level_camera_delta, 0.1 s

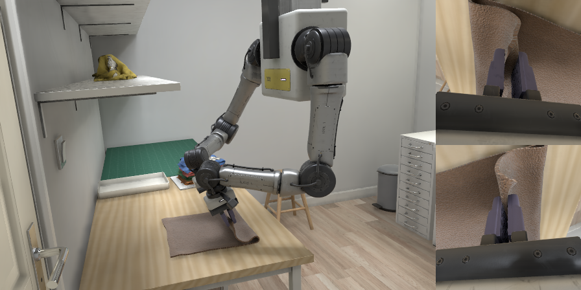R -44 496 1304, 32 94 9, 91 -33 24, 5. L 7 496 1091, 32 94 8, -92 33 -23, 13. Base. Camera 576, -1 22 98, 100 6 0

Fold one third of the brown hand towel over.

R490515495504500487495 L490515495503499487493 B500500500
